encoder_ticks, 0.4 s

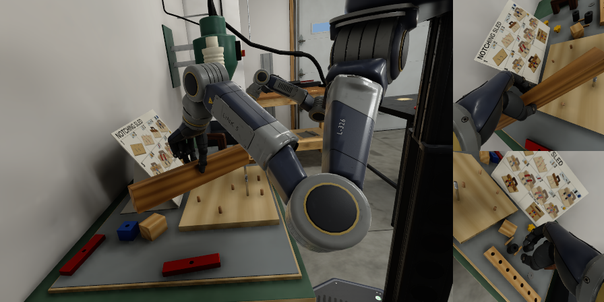R joints 56 47 -57 99 58 -85 -19, 504 -220 152, 0 0 -100, 77 64 0, 18, tips 15 30 124, 23 64 125, 6 64 125, -10 40 66, -21 39 59. L joints 71 52 -65 114 60 -87 -2, 447 254 189, -1 0 -100, -89 45 1, 25, tips 15 -27 124, 23 -67 125, 6 -67 125, -10 -42 56, -22 -42 51. Torso joints 632. Base. Camera 131 722 417, 41 -85 -33, -91 -40 -11
2681,2582,1395,3170,2712,1084,1826,18,15,30,124,23,64,125,6,64,125,-10,40,66,-21,39,59,2858,2639,1311,3348,2735,1054,2030,25,15,-27,124,23,-67,125,6,-67,125,-10,-42,56,-22,-42,51,632,0,0,2048

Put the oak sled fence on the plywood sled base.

2682,2581,1395,3170,2712,1085,1825,18,15,31,124,23,64,125,6,64,125,-10,40,66,-22,40,59,2697,2640,1265,3417,2513,992,2397,10,17,-47,118,22,-58,122,6,-56,122,-10,-42,56,-21,-41,51,633,0,0,2048
